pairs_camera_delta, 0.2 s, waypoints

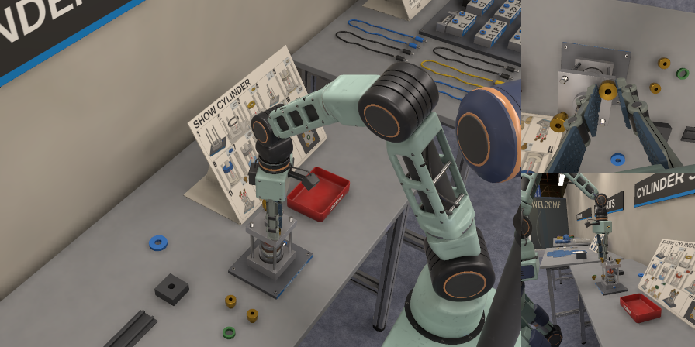R 31 114 1513, 2 74 68, -20 66 -72, 24. Camera 1289, -1 -74 -67

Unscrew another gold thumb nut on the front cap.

position x=+0 y=+0 z=+0 rotation rx=-0.1 ry=-12.5 rz=-11.4 grip=-8
